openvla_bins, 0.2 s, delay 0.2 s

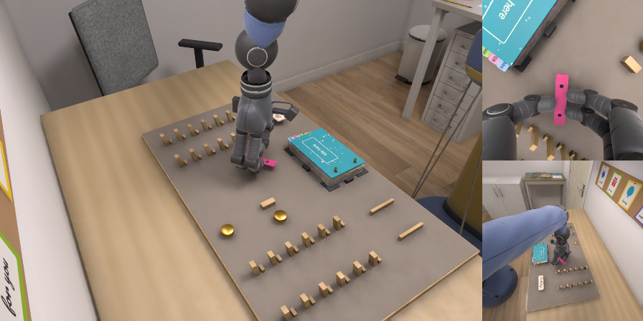R 33 0 813, 2 76 65, -39 61 -69, 13, tips 0 -21 158, 15 14 159, -15 14 159. Base. Camera 571, -3 -74 -67

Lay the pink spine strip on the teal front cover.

150 120 113 128 107 109 0 128 128 128 128 128 128 128 128 128 128 128 128
